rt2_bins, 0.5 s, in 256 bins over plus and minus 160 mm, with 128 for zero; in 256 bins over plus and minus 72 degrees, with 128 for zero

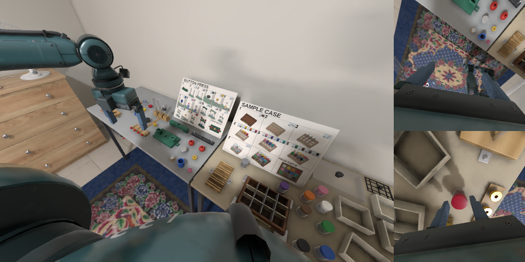R 216 -708 828, 0 0 -100, -98 -18 0, 48. L 373 338 1128, 0 0 -100, 0 -100 0, 110. Base. Head 16 43. Camera 109 23 1406, 71 20 -68, 28 -96 0

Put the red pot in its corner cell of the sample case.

0 128 128 127 128 129 128 236 128 128 128 128 128 128 0 128 128 128 128 128
